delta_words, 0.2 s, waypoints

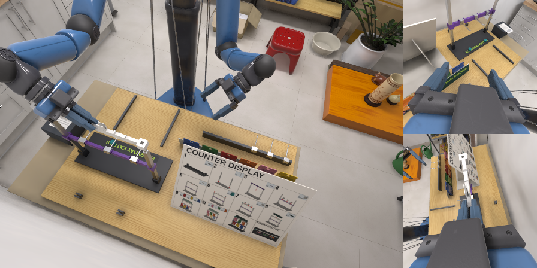R -271 539 315, 68 70 -24, -34 0 -94, 9. L 65 651 473, -76 56 -33, -40 0 92, 94. Base. Camera 1763, 5 88 48, 100 -5 0

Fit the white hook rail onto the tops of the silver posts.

R down 5 away 1 tipaway 0 close 9 L left 1 tipaway 0 close 1 B500501500
